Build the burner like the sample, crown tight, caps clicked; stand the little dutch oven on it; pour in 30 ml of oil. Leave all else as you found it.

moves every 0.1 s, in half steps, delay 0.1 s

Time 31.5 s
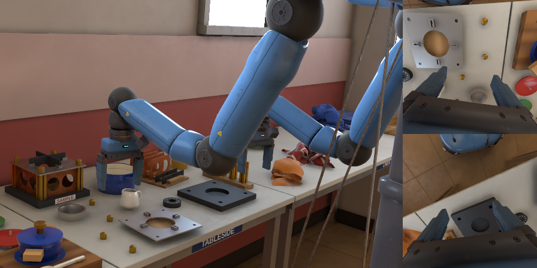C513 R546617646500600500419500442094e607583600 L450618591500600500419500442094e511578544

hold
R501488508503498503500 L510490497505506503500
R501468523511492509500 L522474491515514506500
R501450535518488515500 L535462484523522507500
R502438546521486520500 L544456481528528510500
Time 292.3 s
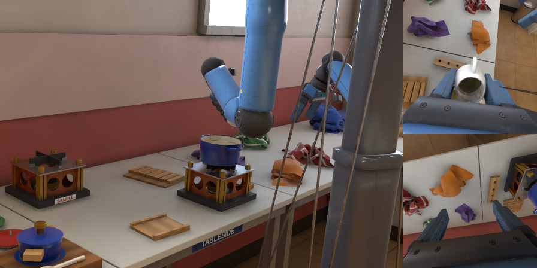C513 R591586712468591527435499424094e635564628 L533588690534583543578500438057e535565590

L505508509471500522500
L500508506473500521500
L499504503485500513500
L500500500495500504500
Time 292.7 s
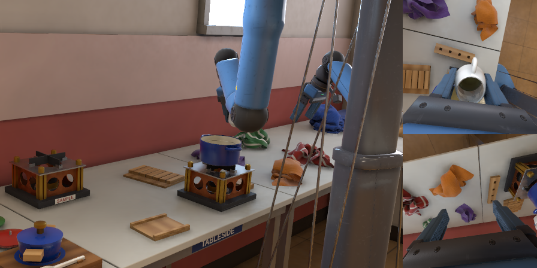C513 R591586713468591527435499424094e635564628 L534589691523593529578500438057e533564600

hold
hold
hold
hold
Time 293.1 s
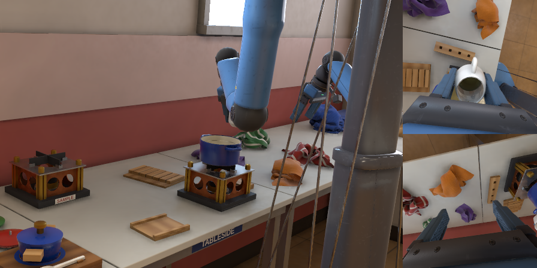C513 R591586712468591527435499424094e635564628 L534589691524593529578500438057e533564601

hold
L495500497
L473504481497502503500
L446510465494502506500
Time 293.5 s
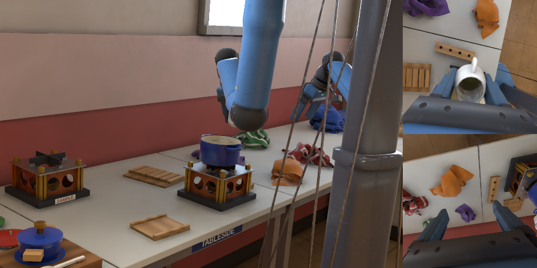C513 R591586713468591527435499424094e635564628 L531589689523593528578500437057e533564600

L428512452494502506500
L419512446495502504500
L417512447497502503500
L417512447497502503500
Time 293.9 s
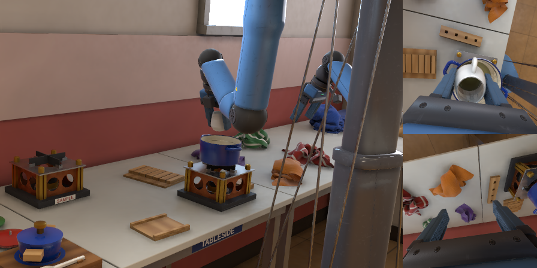C513 R591586712468591527435499424094e635564628 L512593677520595524577500436057e532564595

L419512446497502503500
L419512446497502503500
L417512447497502503500
L417510447497502503500
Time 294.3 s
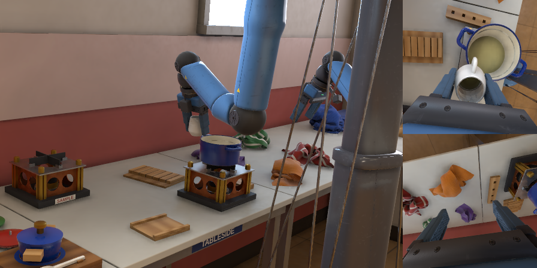C513 R591586712468591527435499424094e635564628 L494595665519596522576500435057e531565593

L417510445495502504500
L417512445497502503500
L417514447497502503500
L417516447497504503500
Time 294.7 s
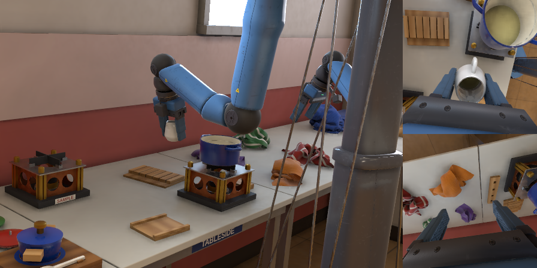C513 R591586712468591527435499424094e635564628 L475598652518596520575500433057e527564594

L418520449495504504500
L421530450496502506500
L426544455497502505500
L436558458497502503500
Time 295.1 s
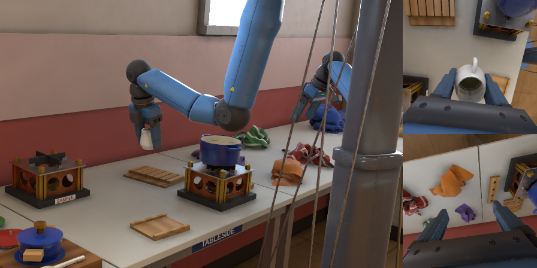C513 R591586712468591527435499424094e635564628 L460605643516597518573500432057e520563596

L449572466495502504500
L463584476496502506500
L479592488497502505500
L492596496497504503500
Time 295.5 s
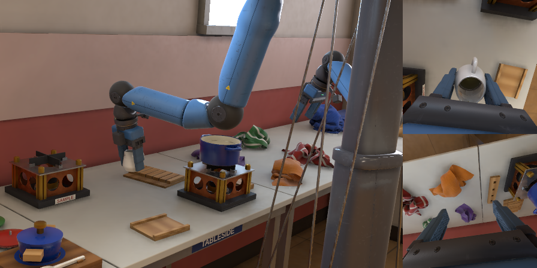C513 R591586712468591527435499424094e635564628 L452623637515598515572500431057e517562596

L500596500
L500590500499502504500
L500572500497502505500
L500554500
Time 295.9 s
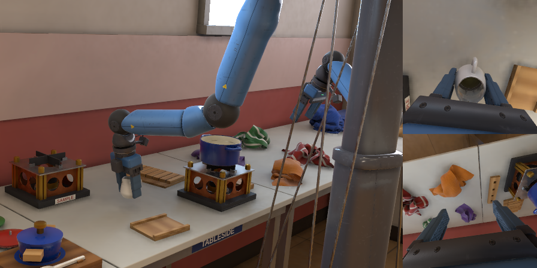C513 R591586712468591527435499424094e635564628 L452644637513598512571500429057e514562597

L501538502
L501526502
L502512499
hold
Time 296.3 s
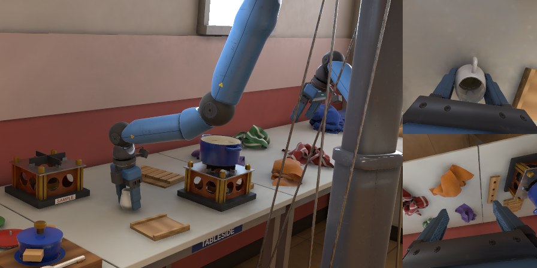C513 R591586712468591527435499424094e635564628 L452649637513598512571500429057e512561599

hold
L500500500
hold
L500500500500500500519
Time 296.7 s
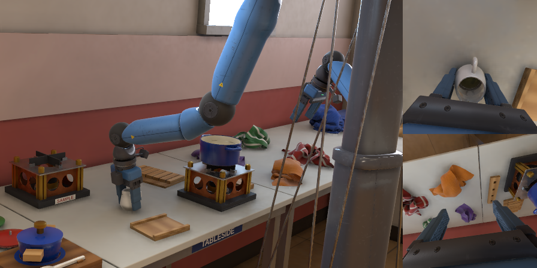C513 R591586712468591527435499424094e635564628 L452649637513598512571500429057e512561599

hold
hold
hold
hold
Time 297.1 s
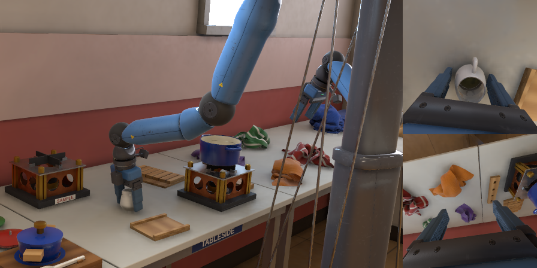C513 R591586712468591527435499424094e635564628 L452649637513598512571500429076e512561599

hold
hold
hold
L500480500
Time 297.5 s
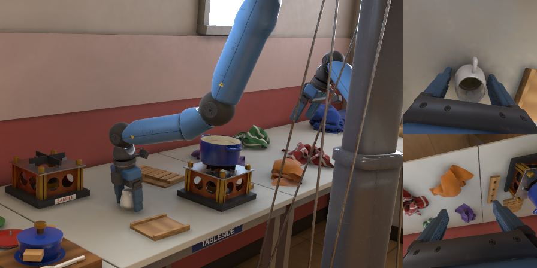C513 R591586712468591527435499424094e635564628 L452649637513598512571500429076e512561599

L500460500
L500452500
L500448500
L500446500501504502500
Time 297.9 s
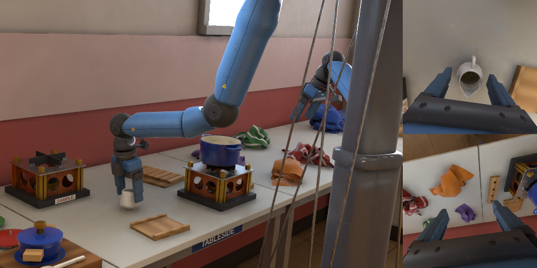C513 R591586712468591527435499424094e635564628 L452639637512598512571500429076e515562597

L500446500499508504503
L508442504498514507500
L520436508495520512505
L527430512494532519500
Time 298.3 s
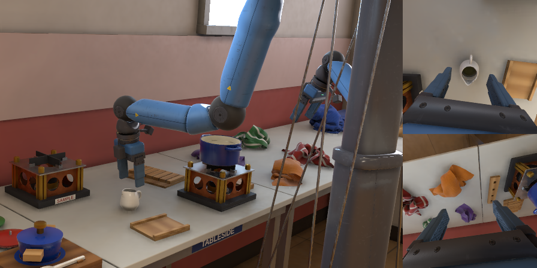C513 R591586712468591527435499424094e635564628 L455624638506599509560504420081e521563595

L532424515494542525508
L537420515494544525500
L540416519494544525503
L540414521495544525500
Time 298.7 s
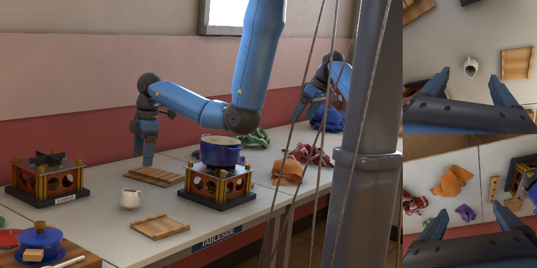C513 R591586712468591527435499424094e635564628 L462608641490599505533508406087e530565591

L538414519495542525503
L538414519494542525500
L538416521494544525503
L537424522494544525500
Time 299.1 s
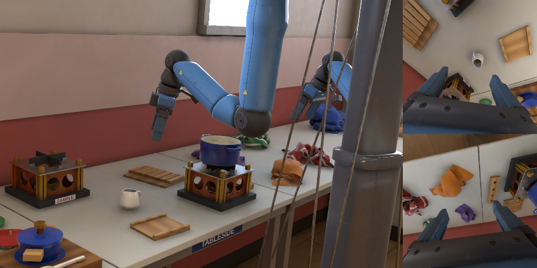C513 R591586712468591527435499424094e635564628 L470589646472596507499507400093e536565588

L531436519494544525500
L526456517494536521500
L518476511496524514500
L508490506498512507500
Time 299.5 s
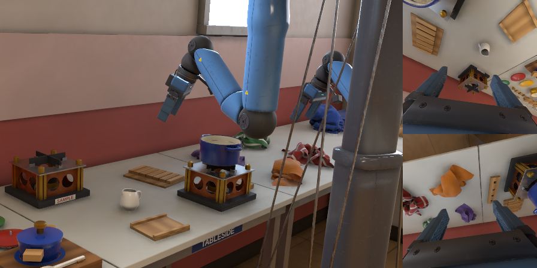C513 R591586712468591527435499424094e635564628 L476578649460591512472501404093e538565584

hold
hold
hold
hold
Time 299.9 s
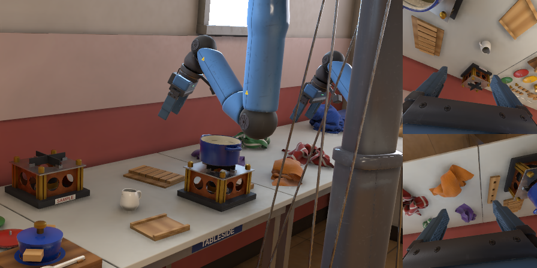C513 R591586712468591527435499424094e635564628 L476578649460591512471500404093e538565584

hold
hold
hold
hold
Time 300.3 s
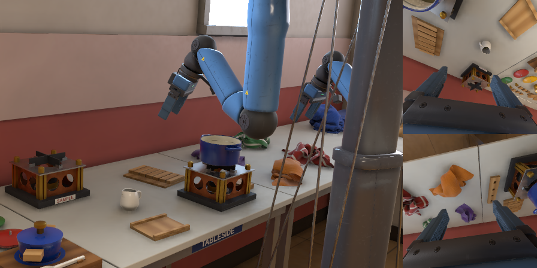C513 R591586712468591527435499424094e635564628 L476578649460591512471500404093e538565584

hold
hold
hold
hold
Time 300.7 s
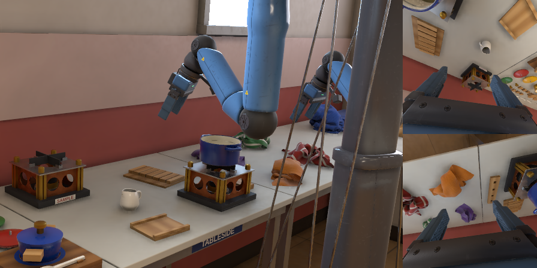C513 R591586712468591527435499424094e635564628 L476578649460591512471500404093e538565584

hold
hold
hold
hold
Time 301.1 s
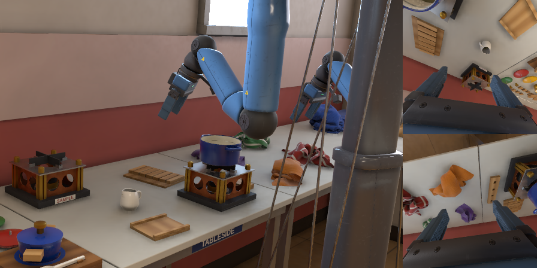C513 R591586712468591527435499424094e635564628 L476578649460591512471500404093e538565584

done
